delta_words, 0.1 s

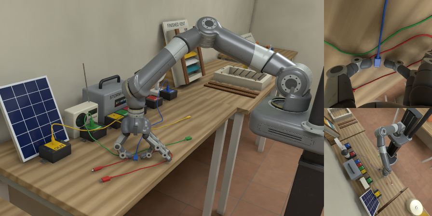R -46 639 1058, 6 100 -7, 100 -6 5, 29, tips 0 -27 157, 30 123 158, 0 25 160, -30 124 157. Base. Camera 646, 3 37 93, 100 -9 0

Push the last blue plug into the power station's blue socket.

R down 7 away 1 tipaway 0 open 1t500499500i500502498m500500500r500500500 B500500500
